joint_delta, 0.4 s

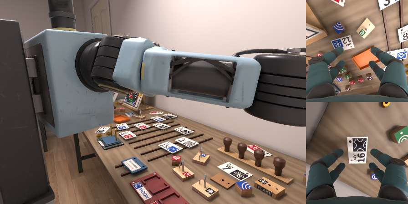R joints 66 71 -70 52 -94 84 40, 453 -617 55, -1 0 -100, -50 87 0, 58, tips 19 -37 131, 19 37 131, -19 37 131, -19 -37 131. L joints 94 58 -97 74 -87 87 -109, 542 396 128, 0 0 -100, -57 -82 0, 58, tips 19 37 131, 19 -37 131, -19 -37 131, -19 37 131. Torso joints 713. Base. Camera -128 -549 357, 66 72 -22, 73 -68 -4

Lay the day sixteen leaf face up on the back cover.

R468477495473509461493501t500501500i500501500m500501500r500500500 L500500500500500500500501t500500500i500500500m500500500r500500500 B500500500
